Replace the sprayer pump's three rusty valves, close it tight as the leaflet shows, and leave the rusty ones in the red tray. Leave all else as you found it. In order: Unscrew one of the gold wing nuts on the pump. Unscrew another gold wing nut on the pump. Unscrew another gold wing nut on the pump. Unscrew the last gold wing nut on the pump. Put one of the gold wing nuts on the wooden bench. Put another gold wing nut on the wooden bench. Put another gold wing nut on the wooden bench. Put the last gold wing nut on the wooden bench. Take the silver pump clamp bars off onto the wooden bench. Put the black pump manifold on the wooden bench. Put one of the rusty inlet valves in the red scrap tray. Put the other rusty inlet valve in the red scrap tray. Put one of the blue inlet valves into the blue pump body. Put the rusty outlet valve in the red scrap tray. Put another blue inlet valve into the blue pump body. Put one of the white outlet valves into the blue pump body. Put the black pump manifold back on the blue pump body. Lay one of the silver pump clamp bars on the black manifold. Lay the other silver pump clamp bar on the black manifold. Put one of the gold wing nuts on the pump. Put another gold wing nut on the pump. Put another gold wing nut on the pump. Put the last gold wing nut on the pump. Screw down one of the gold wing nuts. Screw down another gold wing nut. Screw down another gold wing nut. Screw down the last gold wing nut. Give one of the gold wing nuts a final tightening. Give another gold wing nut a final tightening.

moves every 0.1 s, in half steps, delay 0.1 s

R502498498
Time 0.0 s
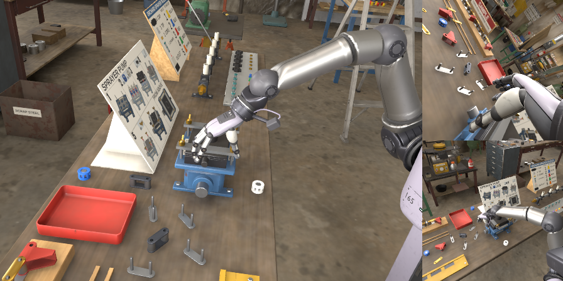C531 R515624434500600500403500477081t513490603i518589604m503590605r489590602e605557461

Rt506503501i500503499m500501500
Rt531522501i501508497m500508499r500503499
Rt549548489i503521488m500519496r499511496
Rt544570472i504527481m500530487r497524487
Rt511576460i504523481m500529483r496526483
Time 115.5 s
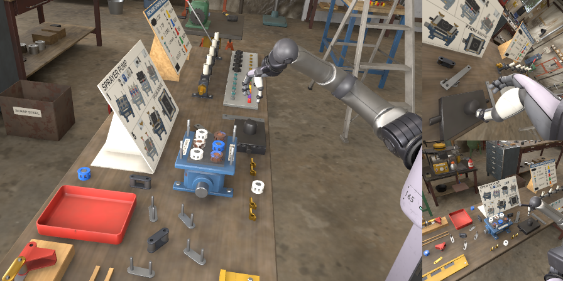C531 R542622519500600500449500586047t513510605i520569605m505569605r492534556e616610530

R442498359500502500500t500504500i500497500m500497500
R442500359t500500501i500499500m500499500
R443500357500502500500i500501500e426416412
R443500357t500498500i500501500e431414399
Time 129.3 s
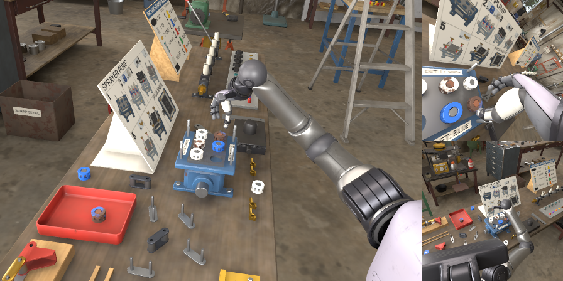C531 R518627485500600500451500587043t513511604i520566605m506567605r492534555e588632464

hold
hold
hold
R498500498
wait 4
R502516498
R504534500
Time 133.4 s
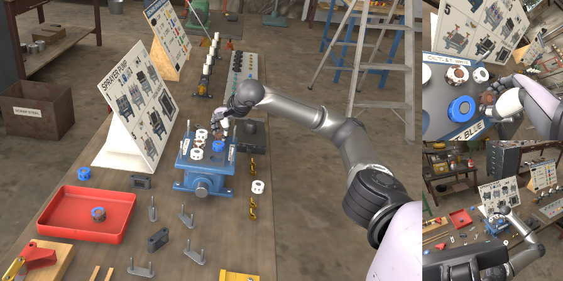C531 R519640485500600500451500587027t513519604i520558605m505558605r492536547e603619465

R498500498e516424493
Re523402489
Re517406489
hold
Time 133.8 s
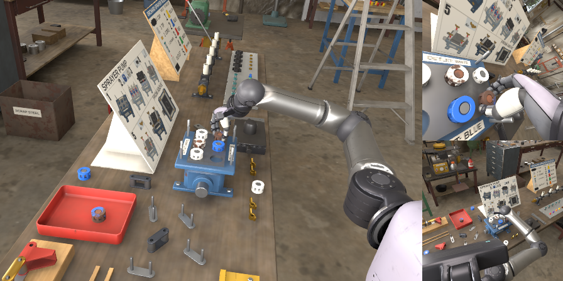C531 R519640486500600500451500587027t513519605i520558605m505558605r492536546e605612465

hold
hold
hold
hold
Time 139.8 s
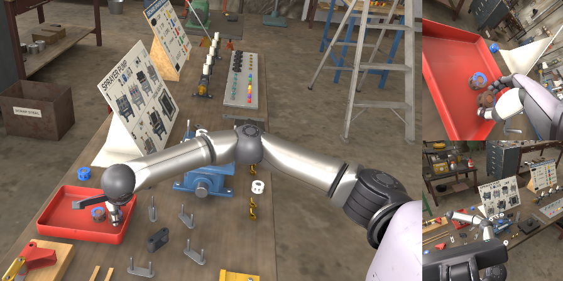C531 R455664421500600500475500597041t513512604i520565605m505565605r492535550e531611428

R502456498r500500503
R502414498r500500502e504470500
R502380498e506460498
R502364498e504456492
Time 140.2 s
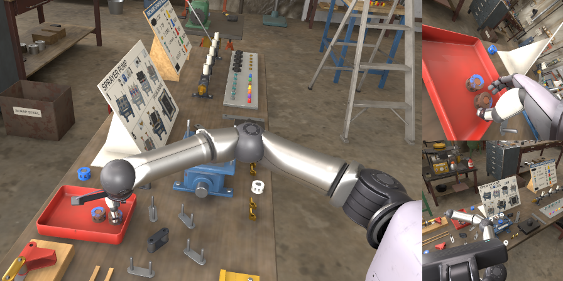C531 R455659421500600500475500597042t513512604i520567605m505566605r492534555e532609428

R502360498
R502360496t500499500i500501500m500501500
R507368486
R511384470502496500500
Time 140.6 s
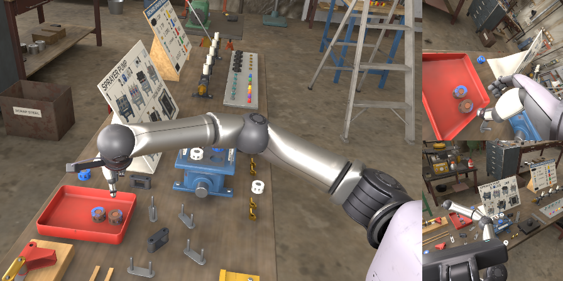C531 R455638421500600500475500597043t513512604i520567605m505567605r492534555e532601427

R521416435502488500500e507446474
R531450401502480500500e511446478
R538476374500476500500e515442475
R543490360500472500500e516440467
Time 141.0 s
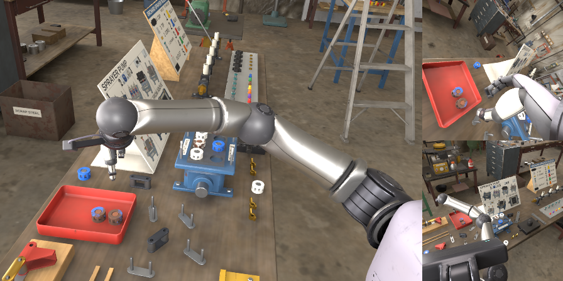C531 R457623413500600500470500595044t513511604i520567605m505567605r492534555e533593422

R545496356500472500500e512446459
R545498354500472500500
R545498352500472500500
R545498352500472500500e501466434
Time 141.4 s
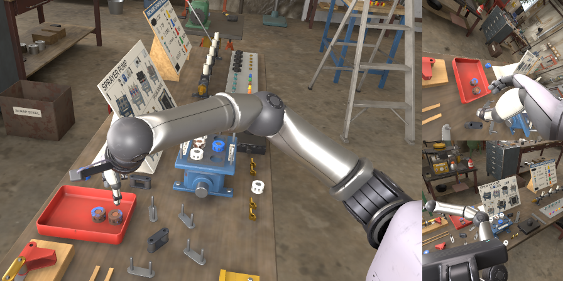C531 R464622392499600501456499590044t513511604i520567605m505567605r492534555e535584416

R545498350498472498500
R545500352498472498500
R545498352498470500500
R545500352500470500500e498492420
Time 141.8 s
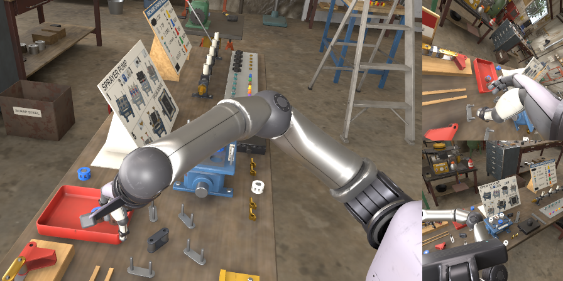C531 R470622369500600500443499582044t513511604i520567605m505567605r492534555e535580406

R543502354500470500500e498500416
R540510362500472500500e498506418
R533536389500478500500e495516436
R524568423e488526457
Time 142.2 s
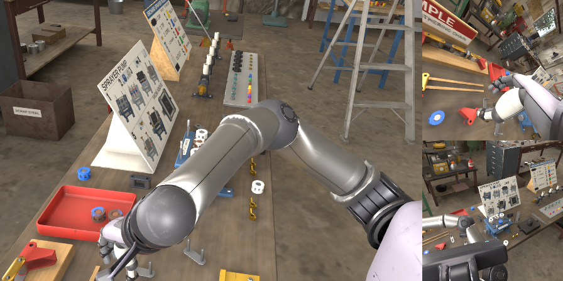C531 R476623346500600501431499572044t513511604i520567605m505567605r492534555e534579393

R514600459e481536479
R507620480498496500500e476542491
R504632492e476548497
R502630498e476550497
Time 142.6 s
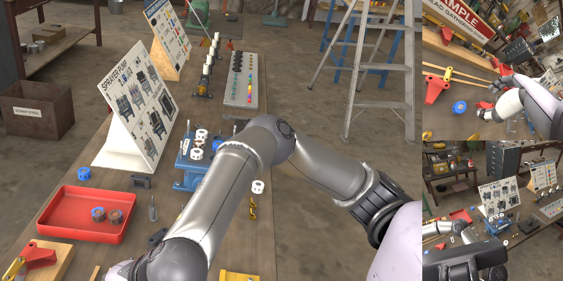C531 R479636337500600501427499568044t513511604i520567605m505567605r492534555e532583387

R504600500e482540497
R504562500e488526497
hold
hold
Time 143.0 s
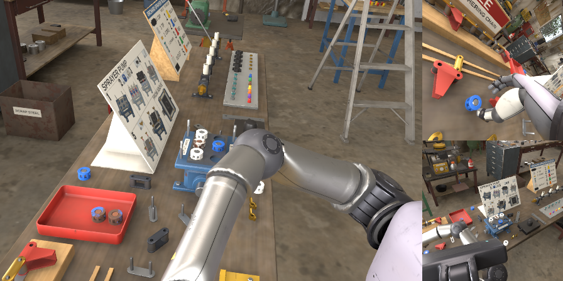C531 R479653336500600500426500568044t513511604i520567605m505567605r492534555e529590387

R502502500
hold
hold
R500520500
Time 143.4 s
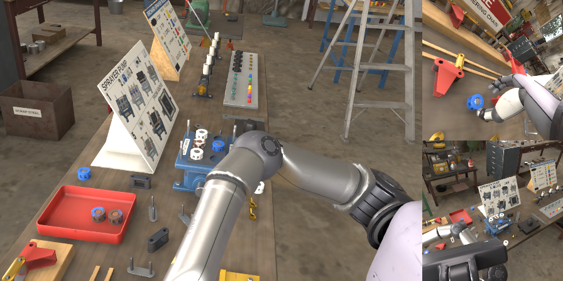C531 R479654336500600500426500568044t513511604i520567605m505567605r492534555e529591387

R498542500
R498558500
R500558500t500505500i500496500m500496500
R502542498i500495500m500495500
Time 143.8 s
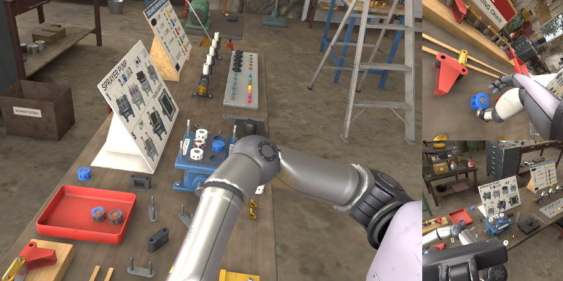C531 R479660337500600500426500568044t513511604i520567605m505567605r492534555e528593386

R502524500t500505500
R502510498t500504500i500495500m500496500
Rt500504500i500495500m500496500
Rt500504500m500496500
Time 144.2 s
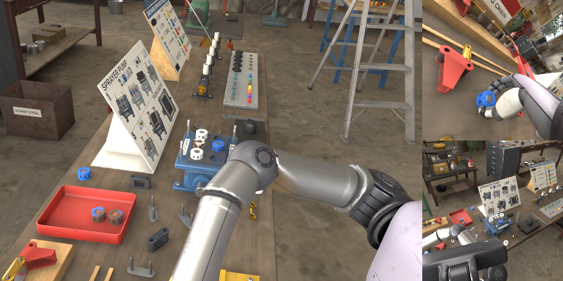C531 R479665336500600500426500568033t513516604i520561605m505562605r492534555e527595385

Rt500504500i500496500m500496500
Rt500502500i500499500m500499500
Rt501509498i499496499m500497499r500500499
Rt501516496i499494498m500494498r500500497
Rt501517495i499492498m500493497
Rt501517496i499491498m500491497
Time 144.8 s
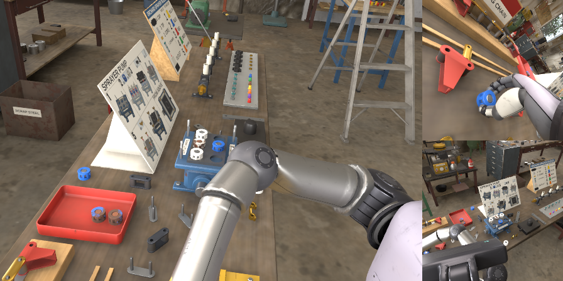C531 R479665336500600500426500568028t513519604i520559605m505559605r492534554e527595385

Rr500500498
Rr500500498
Rr500500498
hold
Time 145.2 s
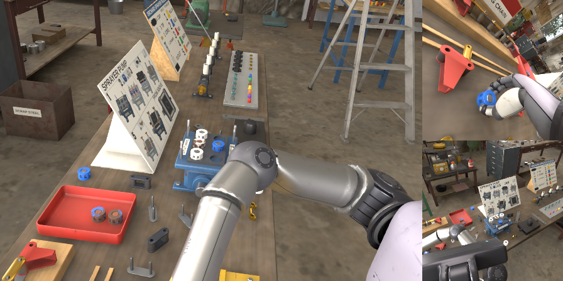C531 R479665336500600500426500568027t513519604i520559605m505559605r492534551e527595385

Rr500500498e509482486
Re521460471
Re532444453
Rr500501498e541440444
Re547442436
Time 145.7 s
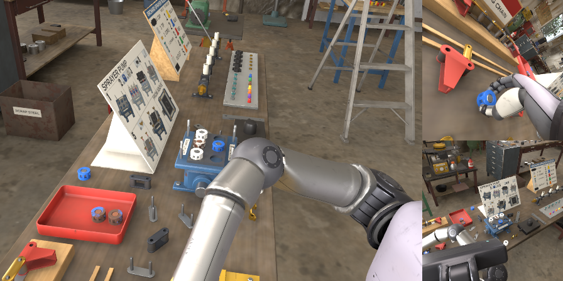C531 R479665336500600500426500567027t513519604i520559605m505559605r492534549e530591382

Re551450432
Re553458428
Rr500501500e555468426
R500492500e553474434
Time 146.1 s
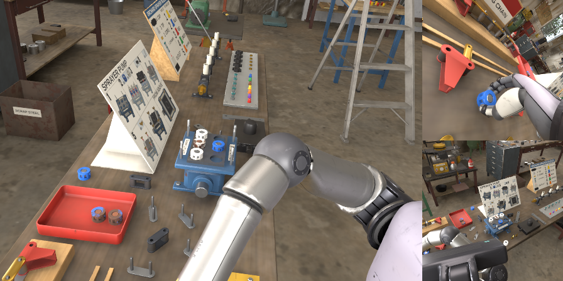C531 R479665336500600500426500567027t513519604i520559605m505559605r492535547e537582372

R500458500e544468466
R500416500e536458496
R500384502e531448519
R502368502e529448527
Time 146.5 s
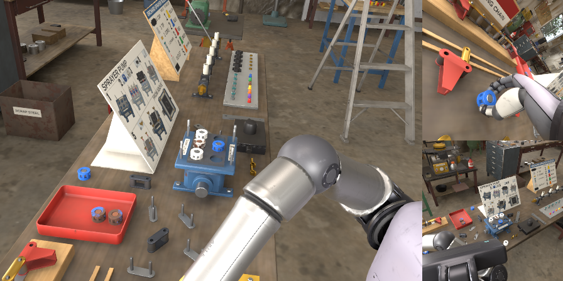C531 R479660336500600500426500568027t513519604i520558605m505559605r492535547e545577365

R502364500e527454529
R502364500e527460527
R504370506e525464527
R505380518e525464529
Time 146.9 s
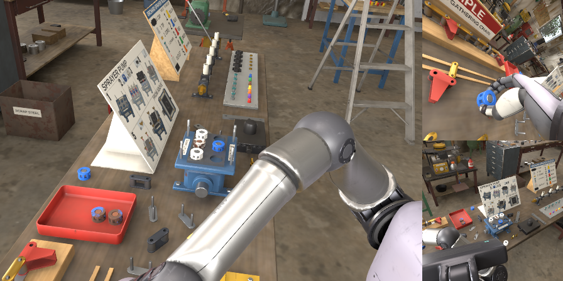C531 R479640336499600500426500568027t513519604i520558605m505559605r492536547e549569369

R506408548500506500500e522462541
R508438580500510500500e519460561
R511466613500514500500e518460579
R512484633500514500500e522462587
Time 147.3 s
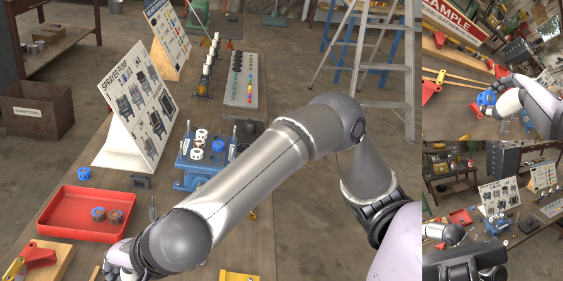C531 R479624342499600500428500569027t513519604i520558605m505559605r492536547e553563375

R513494643502516500500e524466589
R513498645502516500500
R513498645502516498500
R513500645500516498500
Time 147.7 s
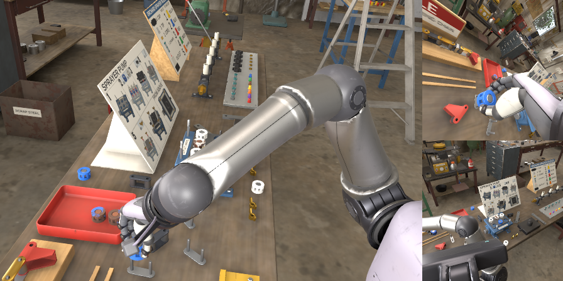C531 R481622364499600500434499575027t513519604i520558605m505559605r492536547e556558389

R513500645500516498500e530486581
R515500645500516500500e530490581
R515498645500516500500e530494579
R515498645502516500500e531498575
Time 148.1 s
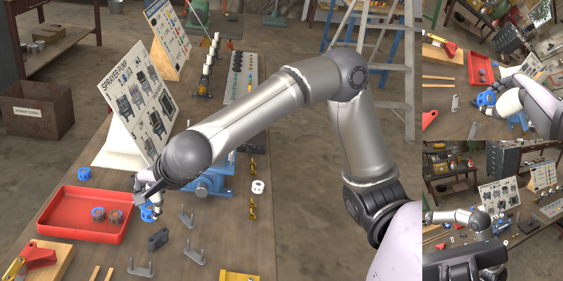C531 R482622386500600500440500580027t513519604i520558605m505559605r492536547e561555402

R517500643502516500500e533498562
R520500637502516500500
R521500615
R522504587500508496500e528482467
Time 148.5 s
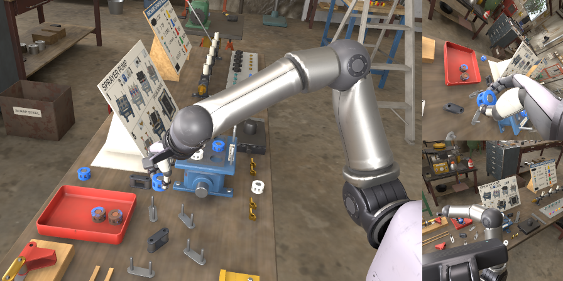C531 R485622409500600500447500585027t513519604i520558605m505559605r492536547e566555413

R519500567500504498500e526472419
R517494557502504500500e522474417
R517490557e519484441
R530494579e518488449
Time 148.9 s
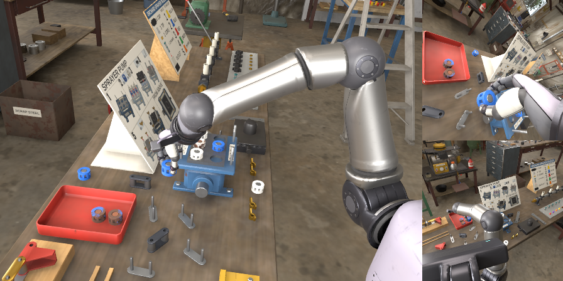C531 R488623422501600500450501587027t513519604i520558605m505559605r492536547e570552406

R545498602e518490449
R557496619e518492455
R564494625e513494473
R568494629e510496492
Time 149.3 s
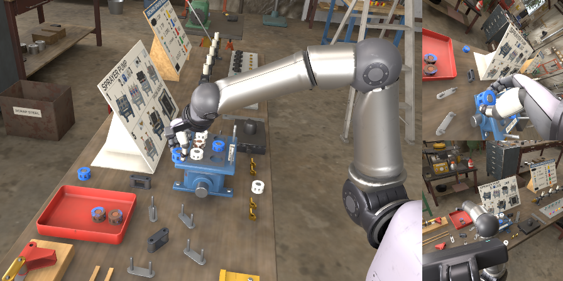C531 R493623436501600500451501587027t513519604i520558605m505559605r492536547e573550399

R570496631e506498508
R568496629e503500522
R568498629e501502532
R568498627e498506542
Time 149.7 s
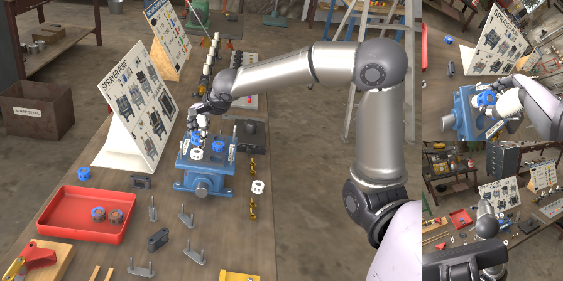C531 R504622457500600500451500587027t513519604i520558605m505559605r492536547e575549399

R568500627e496508550
R565506619e496510554
R555516603e492512554
R539538570e482514543
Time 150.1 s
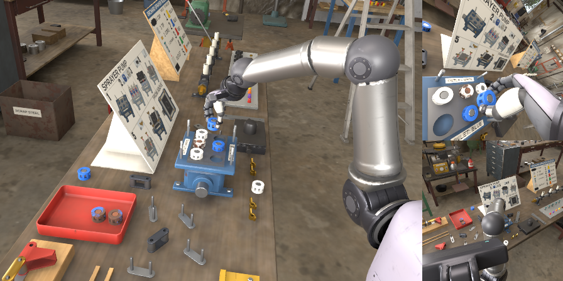C531 R514623477500600500451500587027t513519604i520558605m505559605r492536547e574550407

R522556537e477514531
R509554512e477512519
R504538502
hold
